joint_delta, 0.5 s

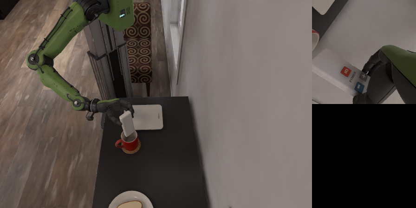R joints -21 60 99 29 -36, 511 -365 232, 100 -8 1, 8 100 0, 45, tips 14 14 124, 20 74 125, 3 74 125, -13 74 121. Torso joints 823. Camera 953 -653 975, -42 46 -78, 73 68 0

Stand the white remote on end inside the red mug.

R498433525400440485t501546484i501474493m501486496r501494499 T501
